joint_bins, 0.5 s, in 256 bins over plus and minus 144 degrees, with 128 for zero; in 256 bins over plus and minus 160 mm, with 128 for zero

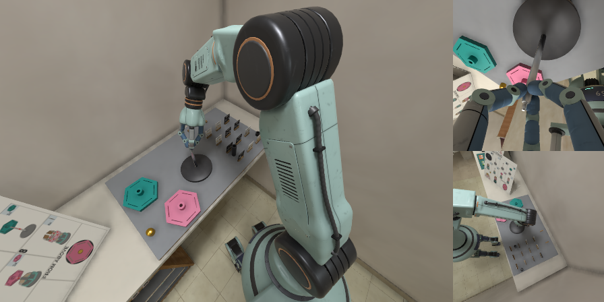R joints -5 22 92 23 76 136, 429 130 1034, -30 36 -88, -77 -63 0, 6, tips 0 -11 146, 11 1 145, -6 10 145. Torso joints 259. Base. Camera 39 175 1498, 52 -27 -81, -46 -89 0

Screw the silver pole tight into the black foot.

130 124 135 133 121 137 26 129 128 128 128 131 129 125 124 127 128 128 128 128
